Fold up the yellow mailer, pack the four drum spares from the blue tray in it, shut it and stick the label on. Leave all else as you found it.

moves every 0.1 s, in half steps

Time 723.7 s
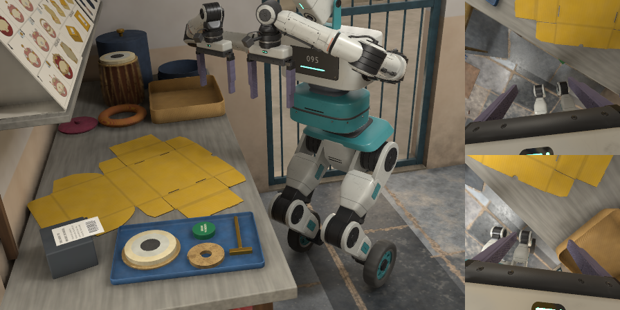C527 R476663690500600500426500567128e456629754 L521651621500600500426500567128e586613599

hold
R500496500 L500496500
R500484500e500484500 L500484500e500484500
R500468500e500468500 L500468500e500468500
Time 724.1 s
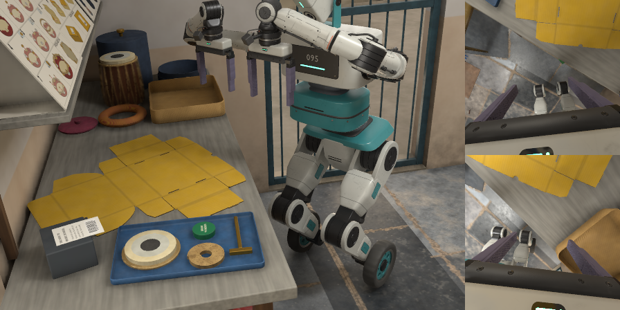C527 R476660690500600500426500567128e456627754 L521648621500600500426500567128e586612599

R500456500e500458500 L500456500e500458500
R500448500e501454497 L500448500e499454503
R500454500e501458497 L500454500e499456503
R500462500e500462500 L500462500e500462500
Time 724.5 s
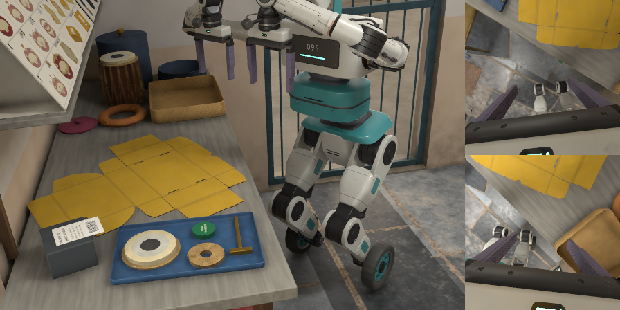C527 R476649690500600500426500567128e456618753 L521638621500600500426500567128e586602599

R500464500e500462500 L500464500e500462500
R500464500e500464500 L500464500e500464500
R500464500e500464500 L500464500e500464500
R500464500e500464500 L500464500e500464500
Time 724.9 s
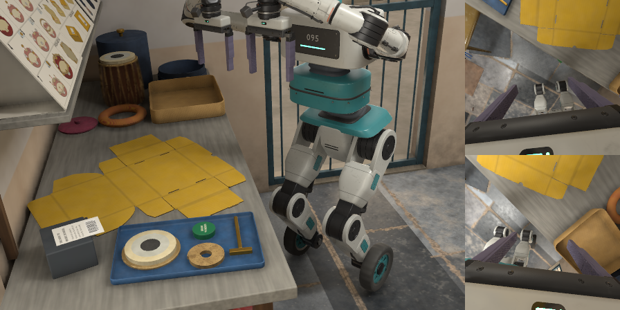C527 R476641690500600500426500567128e456609753 L521629621500600500426500567128e586594599

R500466500e500464500 L500466500e500464500
R500472500e499466503 L500472500e501468497
R500484500e500476504 L500484500e502478495
hold
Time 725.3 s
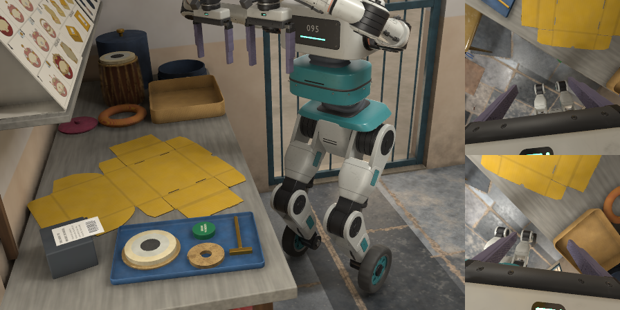C527 R476636690500600500426500567128e456602754 L521624621500600500426500567128e586587599

hold
hold
hold
hold
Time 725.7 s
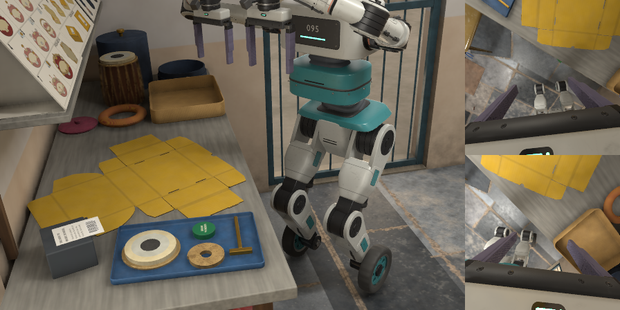C527 R476636690500600500426500567128e456602754 L521624621500600500426500567128e586587599

B501500503
B505500509
B509500518
B514500527
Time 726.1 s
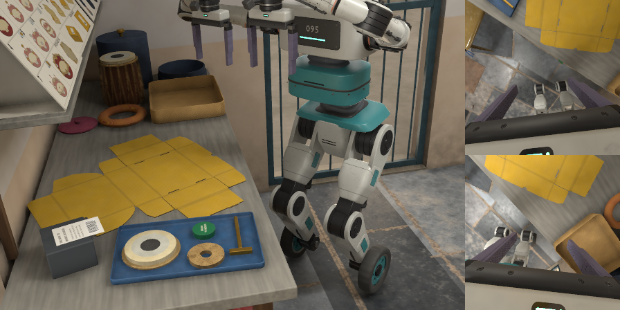C527 R476636686500600500424500565128e453602749 L522624618500600500424500565128e588587597

R501500497 L501500497 B519501536
B523501544
B526501551
R499500498 L502500499 B529501558
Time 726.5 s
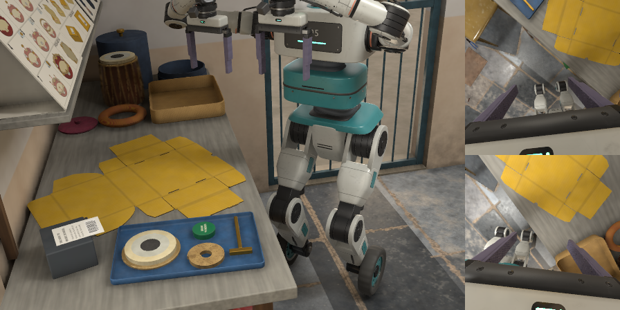C527 R474636660500600500415500552128e443602723 L530624600500600500415500552128e597587591

B532502564
B535503569
B537503572
R502500499 B538503575
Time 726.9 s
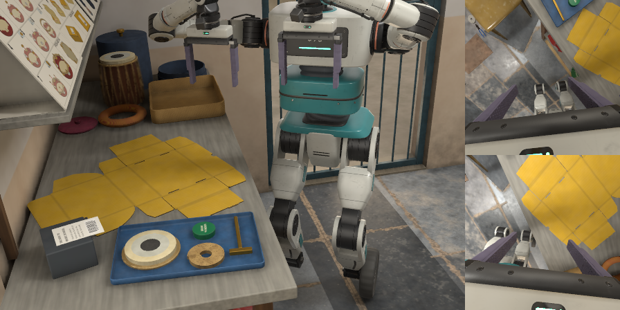C527 R479636624500600500405500532128e435602681 L547624578500600500405500532128e613587584

B539503578
B540503579
L502500499 B540502579
B539502578
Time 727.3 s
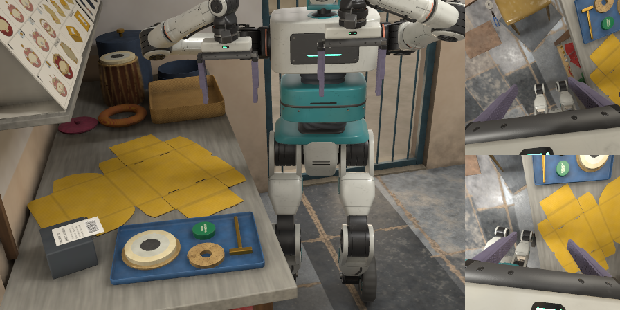C527 R493636586500600500400500508128e437602630 L570624558500600500400500508128e633587580

B538503576
B537503572
B535502568
B532502563
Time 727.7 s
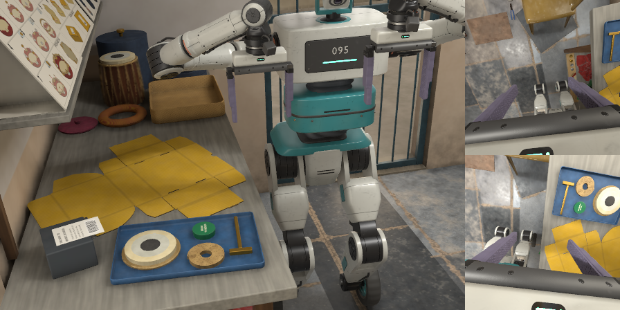C527 R514636555500600500401500486128e449602585 L595624546500600500401500486128e652587581

B529502557
B525501551
B522501544
B518501535
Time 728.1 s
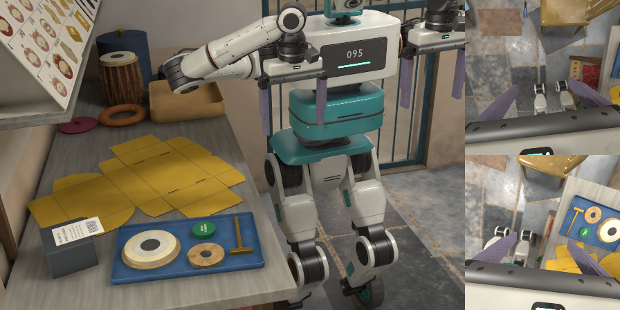C527 R531636538500600500404500471128e464602556 L613624541500600500404500471128e665587584

R498500501 L498500501 B514500526
B509500518
R497498502 L496498500 B504500509
B501500500
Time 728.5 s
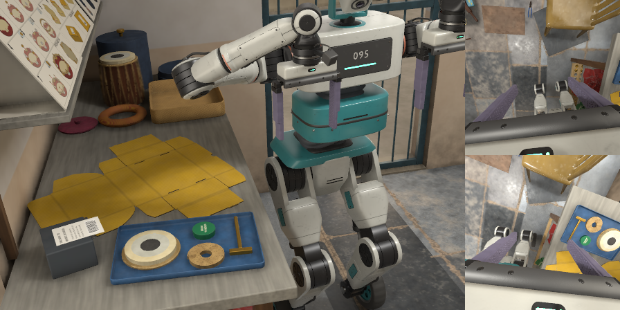C527 R537636533500600500406500467128e471602546 L618624539500600500406500467128e669587586

B500500493
B500500488
B500500482
B500500476
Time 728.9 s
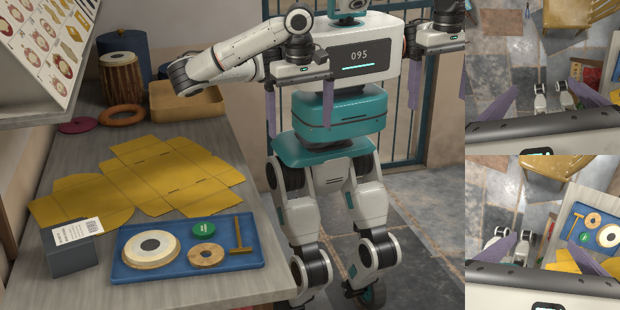C527 R532636535500600500404500471128e467602550 L614624538500600500404500471128e667587582

R498500501 L499500498 B500500470
B501500464
B501500458
L498500501 B500500453
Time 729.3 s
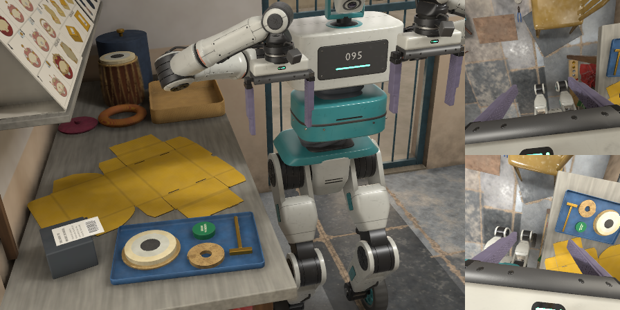C527 R520636540500600500401500483128e458602561 L601624532500600500402500483128e660587572

R498500501 L498500501 B500500449
B500500444
B500500439
B501500435
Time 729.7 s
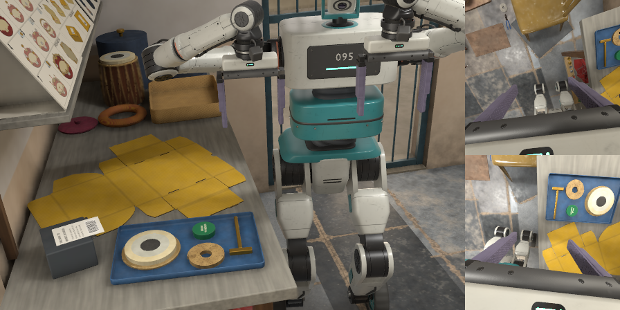C527 R505636549500600500400500498128e446602582 L585624529500600500400500498128e647587557

L498500501 B501500432
B500500429
B500500426
R498500501 B501500423
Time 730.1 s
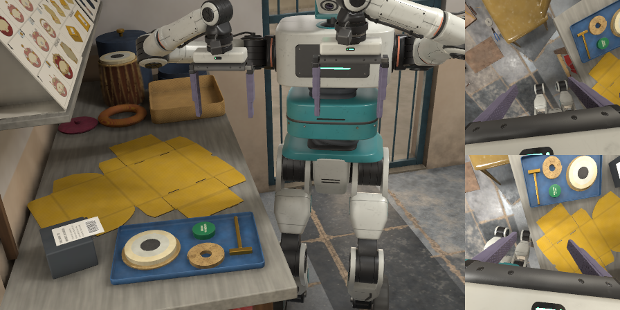C527 R485636568500600500403500523128e437602611 L557624529500600500403500523128e627587542

B501500421
B500500419
B500500418
B501500417
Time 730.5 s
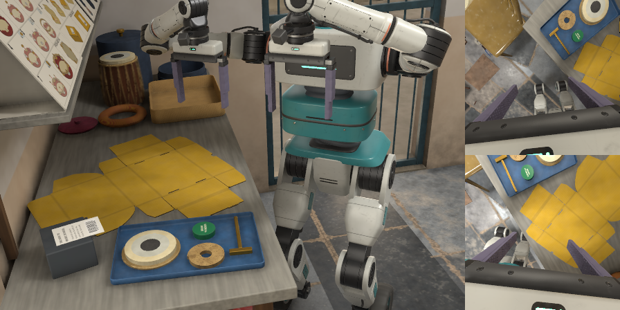C527 R470636592500600500412500547128e434602645 L529624536500600500412500547128e601587530

B501500417
B501500418
R501500502 B500500418
B500500419
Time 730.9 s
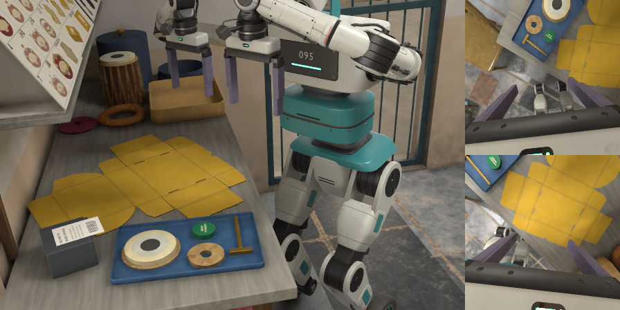C527 R461636619500600500427500568128e441602679 L504624549500600500427500568128e573587525

B500500420
B501500422
B501500425
B501500428
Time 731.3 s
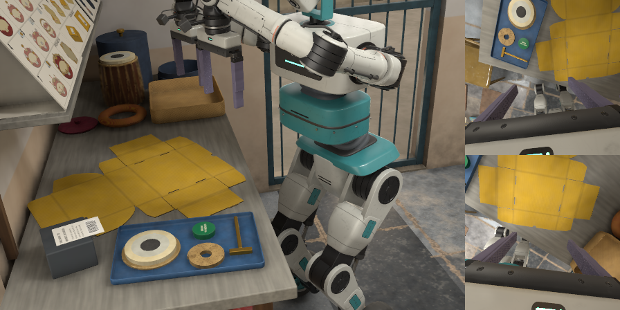C527 R460636642500600500443500582128e454603709 L487624565500600500443500582128e545587528

B500500431
B500499435
B500499439
B501500443
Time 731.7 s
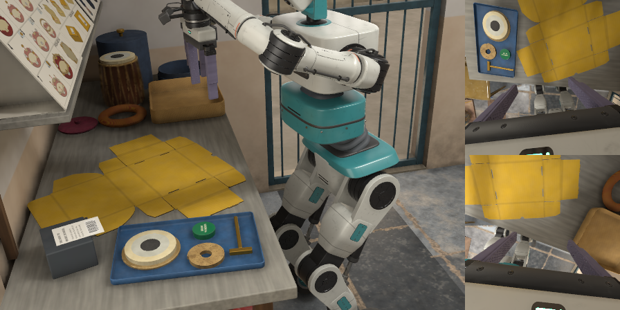C527 R463636667500600500463500593128e471602731 L472624585500600500463500593128e523587535

R499500498 B501501447
B500500452
B500500457
B500500463
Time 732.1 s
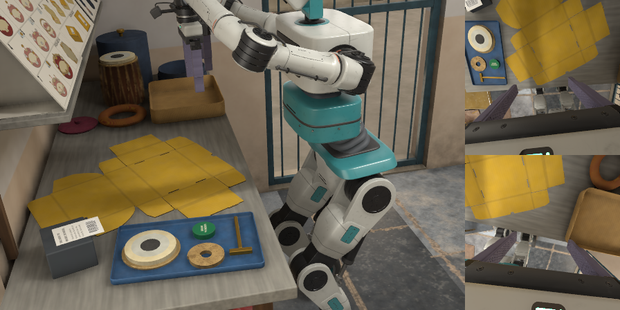C527 R468636682500600500477500597128e486602745 L466624600500600500477500597128e508587543

L501500497 B500500469
R501500497 B500500474
B500500480
B500500486
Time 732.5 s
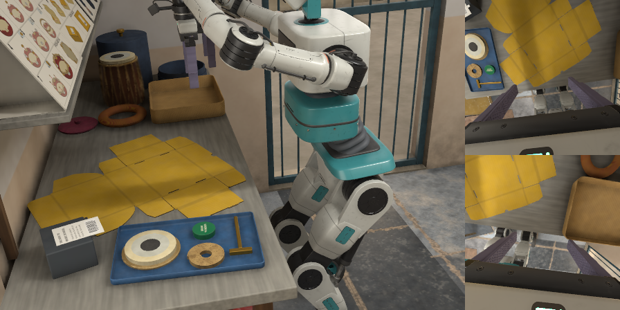C527 R472636689500600500484500599128e495602751 L464624607500600500484500599128e501587549

R499500498 B500500492
hold
hold
R470518496498512501460e503496501 L508522477500478500460e515494471
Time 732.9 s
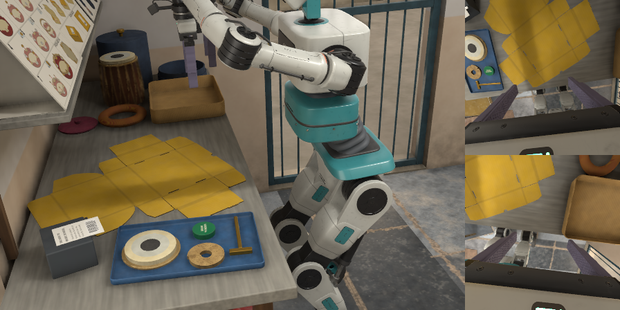C527 R471637689500600500486500599128e497602752 L464625608500600500482500598128e499587549

R442534491497526502460e502490499 L515544457500454500460e532488443
R432538490495530503460e498492497 L519550448500446500460e538490437
R431538491493530504500e492502493 L520548450500446500500e534504442
R431540491493530504460e488510491 L518548451502448499460e528516445
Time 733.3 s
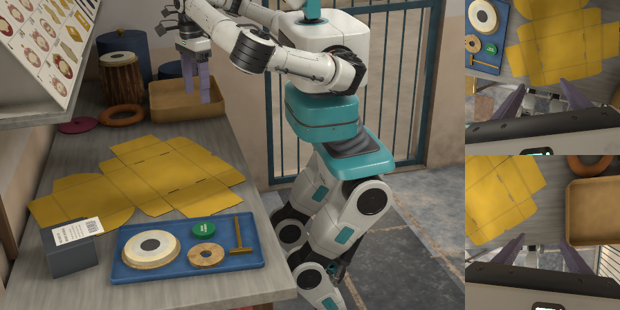C527 R457645687498600496509504600088e496601751 L468636596499600500444500583088e507586537

R431540491495530503460 L517550449502448499460
R430538489496530505460 L517550449500448500460
R431538491494530506460 L518550451499448498460
R431540491493530504460 L518550451499446498460
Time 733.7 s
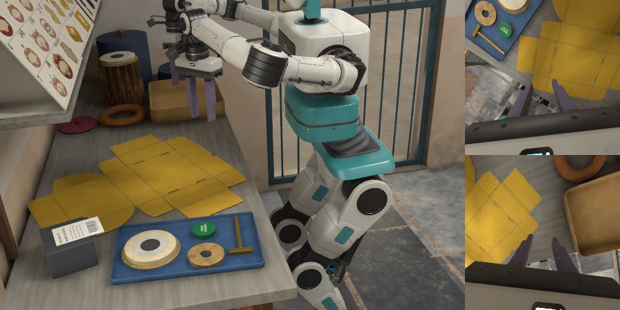C527 R441654685495600493531508595048e491604747 L471647585500600500416500554048e513591525

R431540491493530504460 L518550451500446500460
R431540491496530505460 L520550450500448500460
R431538491496530505466 L517548449500448500460
R431538491494528506500 L517548449500448500464e540516466
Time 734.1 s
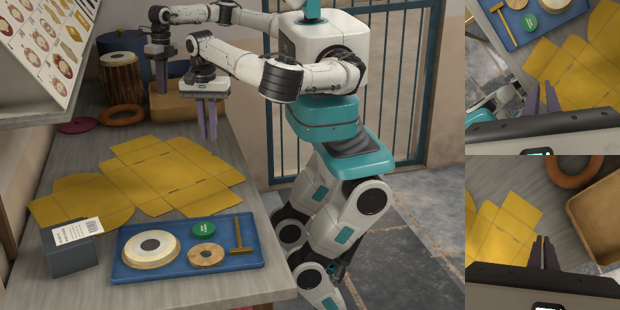C527 R426663683491599491551513585006e486608742 L475659574500600500401500515006e521596516

R431540491493530504500 L518550451500448500500e540518468
R431540491495530503500 L518550451500446500500e540532466
R431538491496530505500 L518550451502446499500
R431538491494530506500 L518550451500448500500
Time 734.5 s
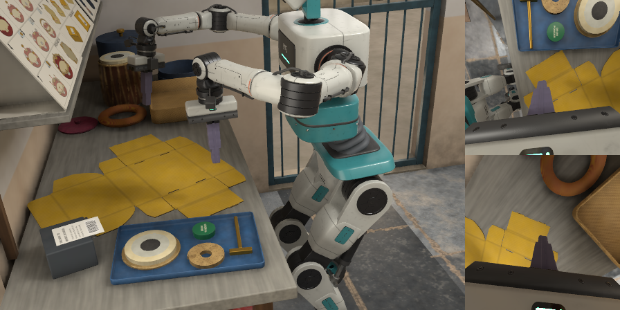C527 R411671682487599489569517571000e481611734 L479670562500600501403500474000e530602508

R431540491493530504500 L520550450499448498500
R434548494495526503500 L516554452500452500500
R440556492498522504500 L514564455500460500500
R453572494498514504500 L512578465500478500500
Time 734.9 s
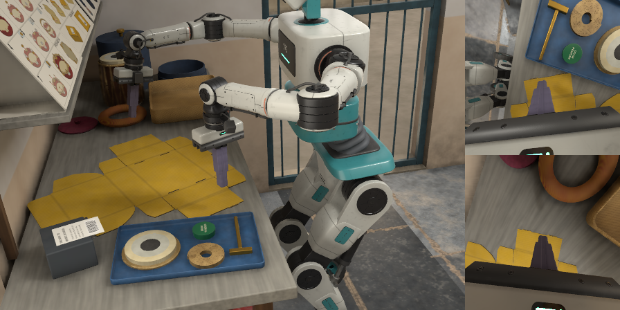C527 R397683680484598488580520556000e475616724 L483684552500600501417500444000e539608504

R466582496 L510584473
R483556498 L505554485
R495518498 L502516495
R500500500501500502500
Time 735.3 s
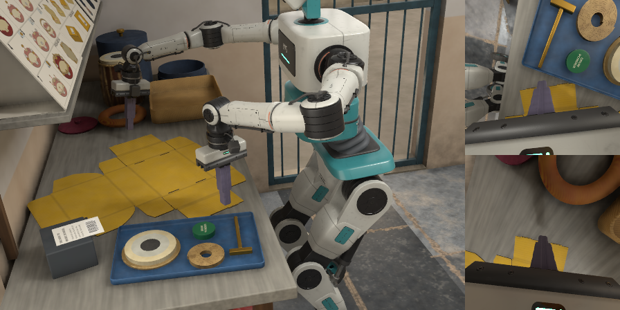C527 R394692680483598488581521555000e474621719 L484693550500600500418500443000e541613502

R500500500
hold
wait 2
L498498501
hold
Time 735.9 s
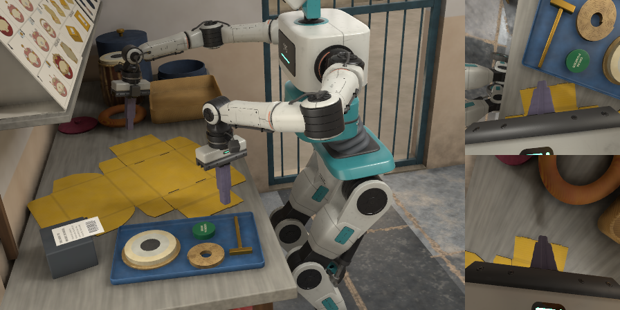C527 R394692680483598488581521555000e474621719 L484693550500600500418500443000e541613502

hold
hold
R500528500 L501528502
R500554500 L503554501e492510502
R500550500 L503548501
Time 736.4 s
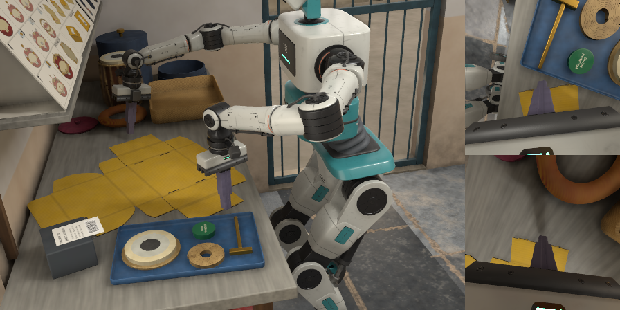C527 R394698680483598488581520556000e474624718 L484699550500600500418500443000e540614503

R500526500 L501528502
R505512493502500499500 L497512506
R508504486 L491504512500498500500
R511504480502500495500 L487502517
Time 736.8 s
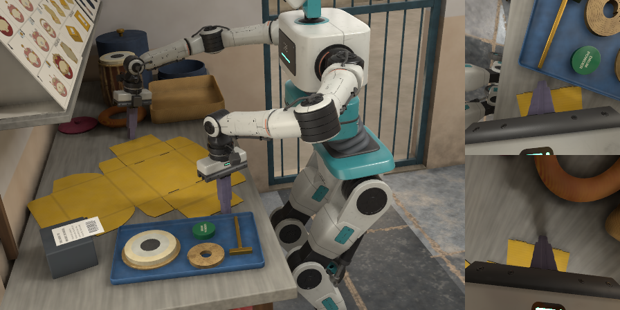C527 R395701679483598489581520556000e474625717 L483702551500600500418500443000e538615503

R515504482503500494500 L488502516500500500500
R525504495504502491500 L488502511501504502500
R539506503505506484500 L484502509502508503500
R545504507505508481500 L482502508504512502500
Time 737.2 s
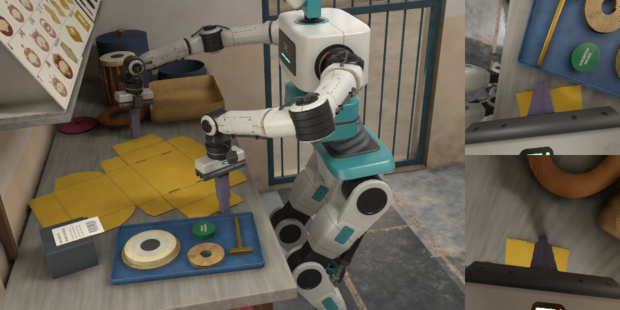C527 R398702680487599494583514554000e473625715 L483702552501600499417500444000e536615504

R549504509505508481500 L481502506504512502500
R562504516505512484500 L476502507503514505500
R576504524502516487500 L472502507504518507500
R584504526497516490500 L470502508504520507500
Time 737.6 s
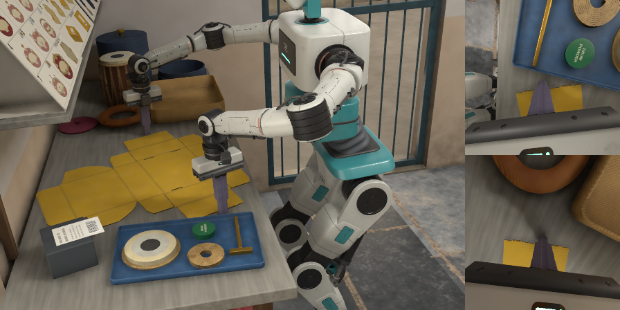C527 R410702688497600502590502544000e476623724 L481702551502600498411501454000e535615505

R586504525496516493500 L469502511503520505500
R585504523496518493500 L468502513505520504500
R586504522496518493500 L469502515506520506500
R587504520496516493500 L471502519506520506500
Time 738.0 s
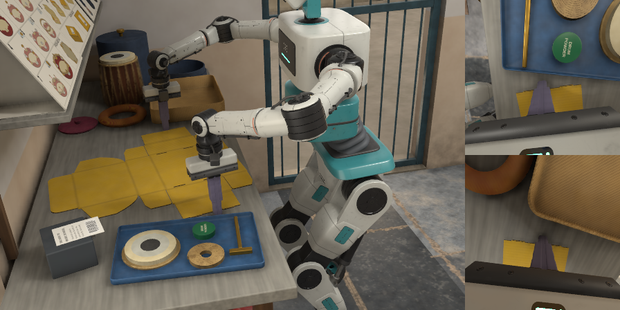C527 R427702696498600502595501531000e486622741 L477702551502600498405502467000e532615506

R587504520495518496500 L471502521506520506500
R586504518495518496500 L470502524506520506500
R582502515495516496500 L472500527505520504500
R556494505495510496500 L480492525506514503500
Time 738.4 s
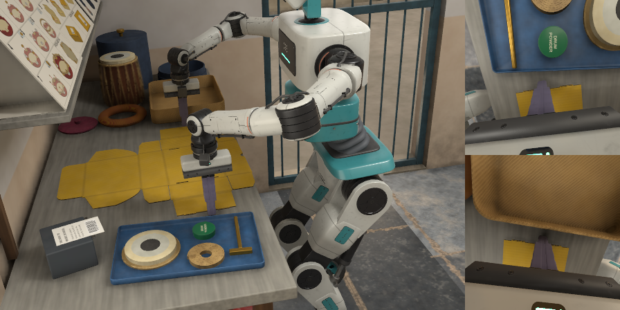C527 R444702703498600502598502518000e498622754 L473702552502600497402501481000e528615508

R522486494 L490482519
R502484496 L498484501
R498492508e505498504 L503492489e517492490
R498498513e505494504 L502498487
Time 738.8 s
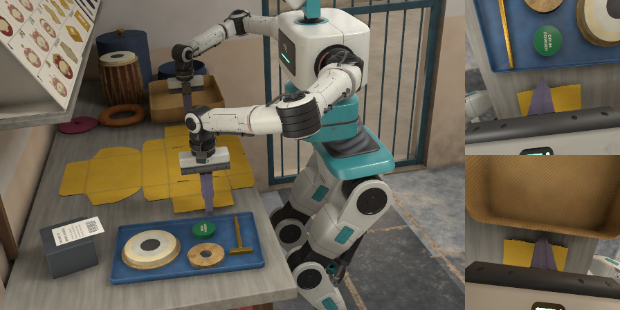C527 R446700705499600501599500517000e500621756 L472700551500600499401500484000e530614507

Re505496504
hold
R500500500
R497502499 L499502498
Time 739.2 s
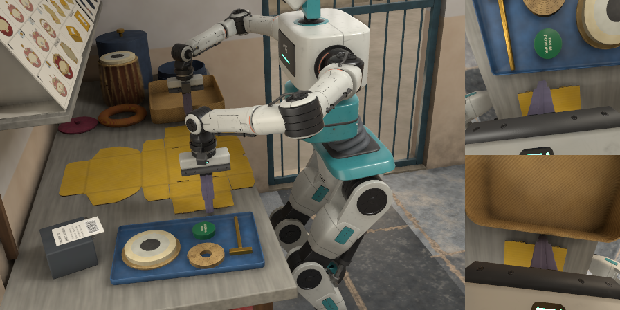C527 R446700706500600500599500516000e500620756 L472699551500600500401500484000e531614507

R487512498 L489512497
R478520494 L479520500
R486514480 L482514517
R500504468 L490502531
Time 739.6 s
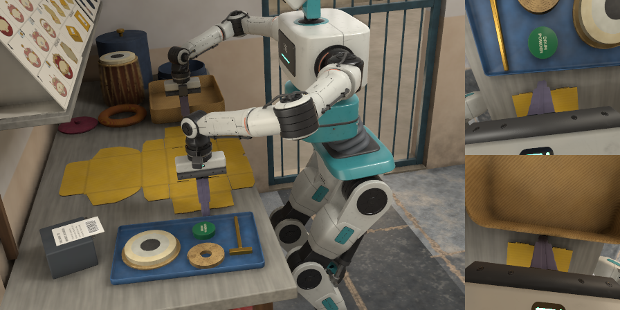C527 R443702704500600500599500516000e497622754 L469702552500600500401500484000e527615509

R505496472496500500500 L494494526503498501500
R506488469487498498500 L492484530513500502500
R505478465482496496500 L494476533519502505500
R506470462480496497500 L493470536522502506500
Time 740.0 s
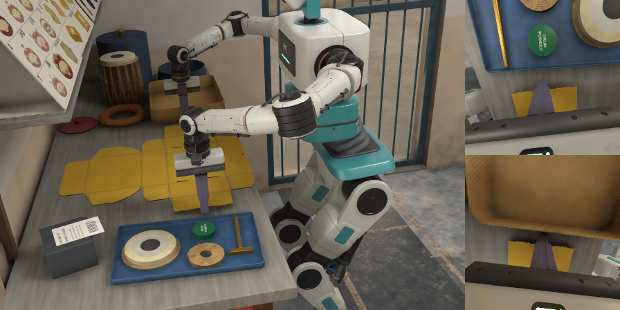C527 R443700703501600499599499516000e498621754 L469700552500600501402500482000e528614508

R506468458480498497500 L493468541521502504500
R507466452477498497500 L492466546521504504500
R508464445472496495500 L490464552526504506500
R511464446469498494500 L492462551531502506500
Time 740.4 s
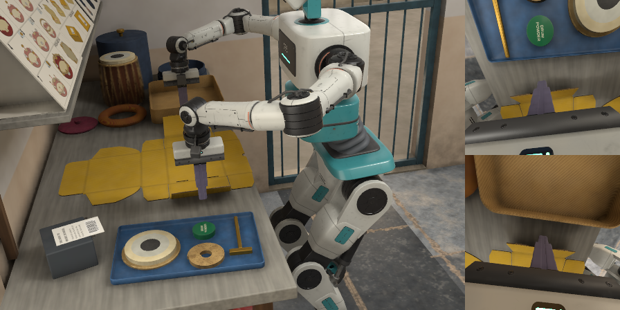C527 R444691697503599486599500517000e499620755 L468691558497599514401500483000e531613507

R511454450469500494500 L494452550530500504500
R511444443470500496500 L491444558528500505500e508488498
R512444436475500496500e496490498 L489444566525500504500
R513448430481500495500 L488448571521500504500e488492507
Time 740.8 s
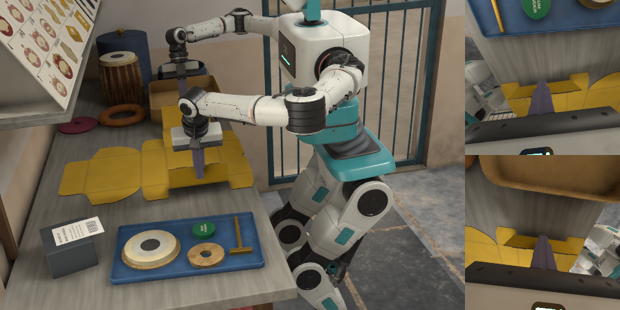C527 R446680685506594466599500517000e500619756 L466680570495594534401500483000e532611506

R512458424485500497500e478490482 L486458577516500505500
R514468423489500497500e477494481 L486470577510500501500
R513474421493500499500e471490473 L484474578505500502500e458496524
R512488436 L488486564e461504524
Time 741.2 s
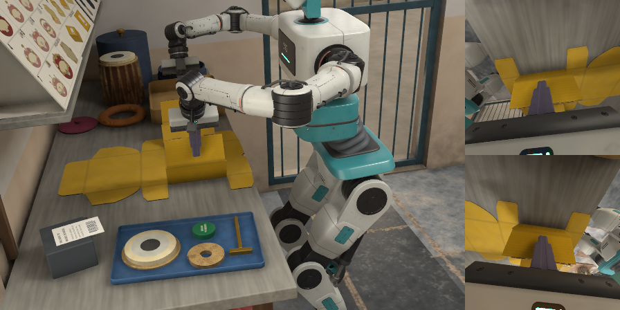C527 R449672668507591459599500517000e494617751 L463672587493591541401500483000e525609511

R498500501503500501500 L501500497497500499500e500500500
R488510571508500502500 L511510427493500499500e539502476
R483514604518500504500 L520514397485500497500e546502472
R481514608528500505500 L519514392474500494500e531490485
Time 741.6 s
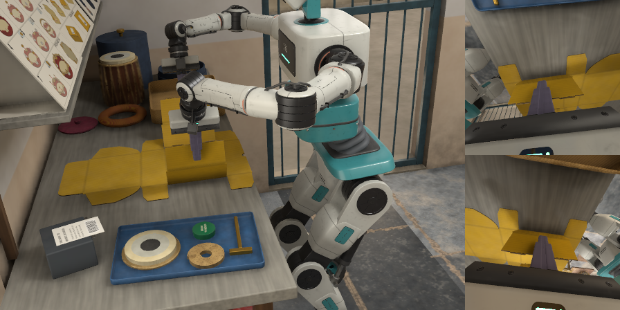C527 R448673675506593463599500517000e497616754 L464673580493593537401500483000e529609508

R479512609532500505500 L518512393467500494500
R475508602532500505500 L512506399465500495500
R453500554525500504500 L475500431474500494500
R425500506518500504500e446484450 L433502467484500495500
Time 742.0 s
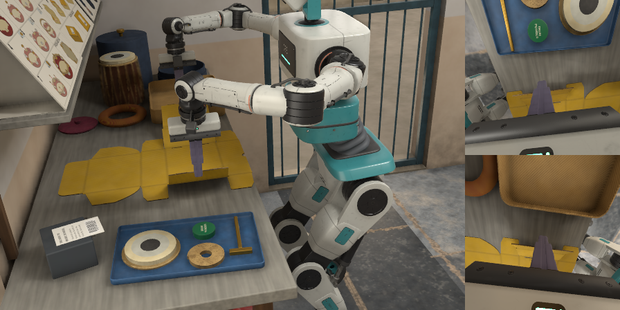C527 R441675697502599486599500516000e497615754 L465675557497599514401500483000e530607508

R410502484513500502500 L410504484487500498500
R413502480511500503500 L411502489488500500500
R424508476511500503500 L420508497490500499500
R436520468509500504500 L431520507490500499500
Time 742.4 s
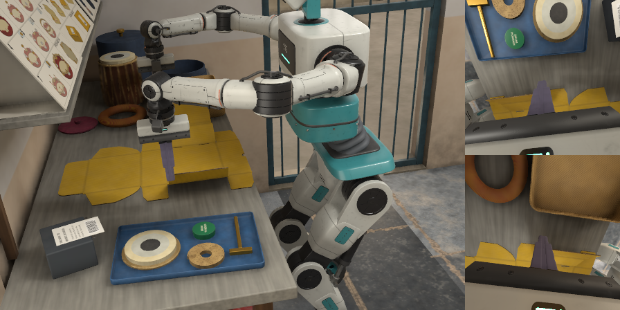C527 R423676693502600495599499517000e483613738 L446676555500600506401501483000e514606519

R456540458506500503500 L447540523491500500500
R476554449505500504500 L461554541
R489564444505500504500 L470564549497500502500
R493562447504500502500 L474562547496500500500
